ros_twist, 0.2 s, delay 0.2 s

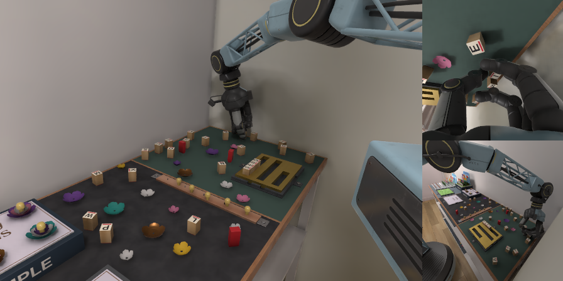R 920 323 34, 5 -32 -95, 99 -10 9, 33, tips 0 -22 176, 30 -13 156, 0 34 178, -30 -22 139. Base. Camera -102 374 394, 93 6 -37, 9 -99 6

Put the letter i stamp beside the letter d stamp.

twist: {linear: {x: 0.000, y: 0.000, z: 0.000}, angular: {x: 0.00, y: 0.00, z: 0.00}}
gripper: {position: 0.023}
thumb: {thumb_x: 0.000, thumb_y: 0.000, thumb_z: 0.000}
index: {index_x: 0.000, index_y: 0.000, index_z: 0.000}
middle: {middle_x: 0.000, middle_y: -0.019, middle_z: 0.005}
ring: {ring_x: 0.000, ring_y: 0.000, ring_z: 0.000}
cmd_vel: {linear: {x: 0.000, y: 0.000}, angular: {z: 0.00}}
